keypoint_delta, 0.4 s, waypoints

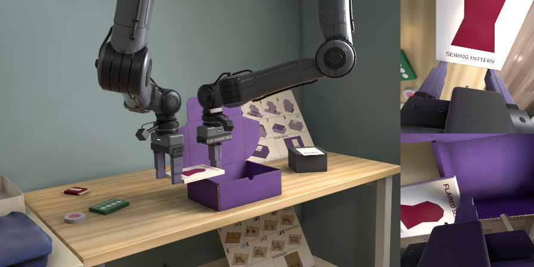R 31 331 1318, 1 100 1, 79 -1 61, 0. L -102 332 1217, -1 100 -1, 61 -1 -79, 68. Base. Camera 450, -1 17 98, 100 4 0

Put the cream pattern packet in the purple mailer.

R498499500499500498499500498 L501499502499500505504499497 B499498489
